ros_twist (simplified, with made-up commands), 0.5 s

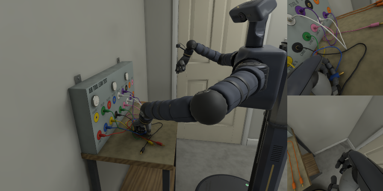R 467 -302 1050, -8 52 -85, 70 -58 -42, 11, tips 17 28 106, 17 66 108, 6 43 74, -10 40 66, -22 39 60. L 500 282 860, -8 -10 -99, -80 59 0, 0, tips 19 -35 105, 18 -57 107, 7 -43 72, -9 -40 64, -21 -39 57. Base. Camera 170 988 1369, 40 -85 -35, -91 -41 -5

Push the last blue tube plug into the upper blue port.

right_twist: {linear: {x: 0.000, y: 0.000, z: 0.000}, angular: {x: 0.00, y: 0.00, z: 0.00}}
right_gripper: {position: 0.011}
right_thumb: {thumb_x: 0.000, thumb_y: 0.000, thumb_z: 0.000}
right_index: {index_x: 0.000, index_y: 0.000, index_z: 0.000}
right_middle: {middle_x: 0.000, middle_y: 0.000, middle_z: 0.000}
right_ring: {ring_x: 0.000, ring_y: 0.000, ring_z: 0.000}
right_little: {little_x: 0.000, little_y: 0.000, little_z: 0.000}
left_twist: {linear: {x: 0.000, y: 0.000, z: 0.047}, angular: {x: 0.00, y: 0.00, z: 0.00}}
left_gripper: {position: 0.000}
left_thumb: {thumb_x: -0.004, thumb_y: 0.022, thumb_z: 0.022}
left_index: {index_x: -0.006, index_y: -0.020, index_z: 0.023}
left_middle: {middle_x: 0.000, middle_y: 0.000, middle_z: -0.011}
left_ring: {ring_x: -0.001, ring_y: 0.000, ring_z: -0.008}
left_little: {little_x: 0.000, little_y: 0.000, little_z: -0.008}
cmd_vel: {linear: {x: 0.000, y: 0.000}, angular: {z: 0.000}}
